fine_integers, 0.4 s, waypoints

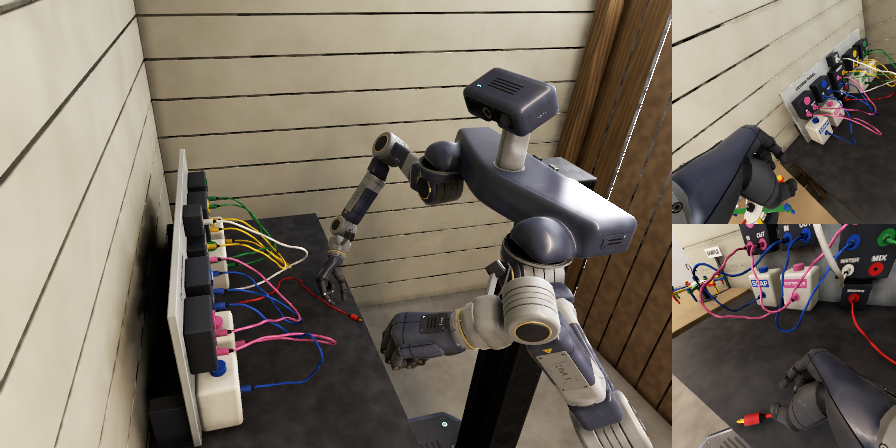R 345 -270 57, -23 65 -72, 97 22 -11, 12, tips 15 27 125, 15 66 125, 7 43 74, -9 41 66, -21 39 60. L 406 343 441, 12 -25 -96, -88 43 -22, 12, tips 15 -28 124, 16 -66 125, 6 -44 75, -10 -40 66, -21 -39 59. Base. Camera 659 848 1014, -23 -83 -51, -97 25 2
34549,-26970,5704,-15620,-18722,-4946,1231,1498,2718,12477,1532,6551,12517,655,4347,7422,-947,4059,6593,-2139,3904,6008,40607,34275,44135,16031,-26290,4312,1244,1450,-2759,12422,1554,-6614,12529,635,-4392,7480,-986,-3985,6607,-2129,-3927,5939,0,0,0

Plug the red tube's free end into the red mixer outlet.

31493,-25438,5045,-11554,-20803,-3568,1257,1513,2712,12476,1520,6624,12595,644,4349,7341,-948,4062,6606,-2100,3942,6065,40581,34290,44133,16032,-26299,4304,1234,1469,-2801,12424,1537,-6606,12529,630,-4389,7469,-999,-3994,6551,-2067,-3926,5859,7,0,-1
